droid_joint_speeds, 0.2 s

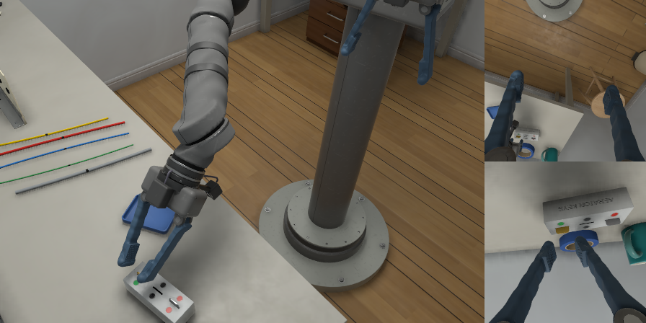R joints 77 -5 -98 32 -145 52 -134, 843 -3 76, 72 -1 -70, 1 100 0, 31. L joints 105 46 -82 126 -113 122 -141, 382 165 302, 0 0 -100, 0 100 0, 124. Camera 1024 349 694, -55 -42 -72, -61 79 1

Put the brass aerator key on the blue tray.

[-0.08, -0.04, 0.02, -0.12, 0.03, -0.13, -0.05, 0.75, 0.00, 0.00, 0.00, 0.00, 0.00, 0.00, 0.00, 0.00]
